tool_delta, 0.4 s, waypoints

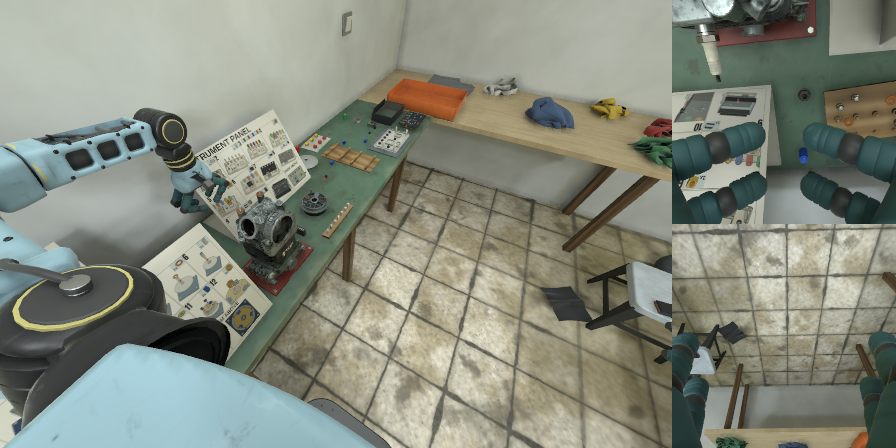R 482 328 57, 17 94 29, -85 0 52, 112, tips 19 -66 131, 19 66 131, -19 66 131, -19 -66 131. L -337 463 472, 3 100 5, -60 5 -80, 20, tips 19 18 109, 19 -18 109, -19 -18 109, -19 19 109. Base. Head 31 49. Camera 1465, 0 75 66, 100 0 0

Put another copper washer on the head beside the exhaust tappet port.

R500500500500500500500t500500500i500500500m500500500r500500500 L476581563500501433501t500500500i500500500m500500500r500500500 B500500500
